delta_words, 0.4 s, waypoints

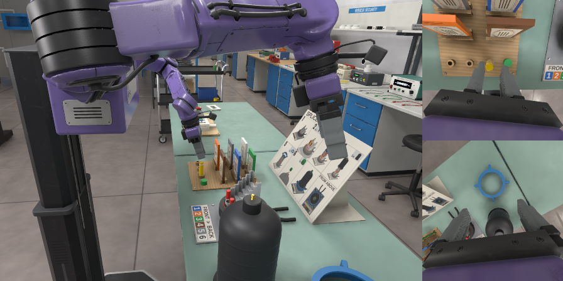R 223 188 477, 33 94 -8, -22 0 -97, 94. L -28 474 1027, 30 95 0, 1 -1 -100, 32. Base. Camera 583, 1 38 93, 100 -2 0

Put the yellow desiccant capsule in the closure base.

R down 1 near 1 L left 2 down 45 away 5 tipaway 1 B500500500
